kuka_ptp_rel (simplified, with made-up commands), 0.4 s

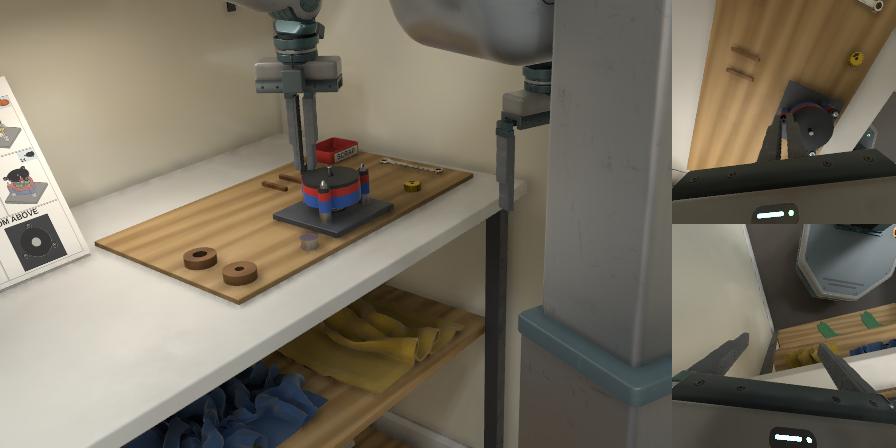R joints 5 38 -22 121 39 -106 36, 415 -317 31, 0 0 -100, 0 100 0, 128. L joints 81 9 -109 78 84 -68 -146, 626 -7 92, 1 1 -100, -61 -79 -1, 9. Torso joints 806. Base. Camera -481 466 486, 83 -39 -39, -45 -89 -7

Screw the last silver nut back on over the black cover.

R: PTP_REL {A1 -0.04, A2 0.00, A3 -0.02, A4 -0.02, A5 -0.05, A6 0.06, A7 -0.01}
L: PTP_REL {A1 -1.13, A2 0.44, A3 1.97, A4 -0.15, A5 -1.06, A6 -1.39, A7 43.66}
L: GRIP(24.4)
